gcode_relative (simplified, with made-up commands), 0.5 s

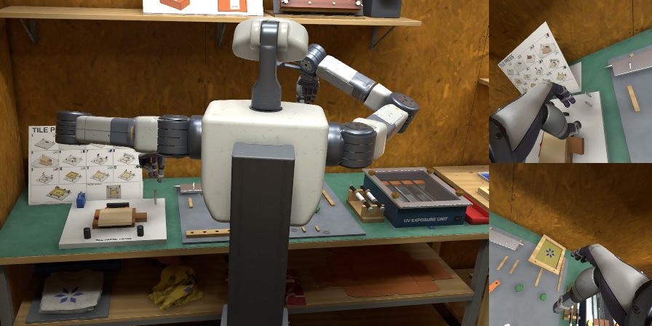R 612 -125 406, 0 0 -100, 100 0 0, 96, tips 15 -12 123, 21 106 124, 4 106 125, -13 107 122, -28 104 102. L 530 377 155, 1 0 -100, -79 -61 0, 38, tips 15 -20 124, 24 -73 125, 7 -73 125, -10 -40 66, -22 -39 60. Base. Camera -1159 2 869, 93 3 -36, 5 -100 4

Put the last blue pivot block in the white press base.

T2 G91 G1 X-2.4 Y-100.2 Z-9.4 A0.1 B0.2 C-20.2 S38.1
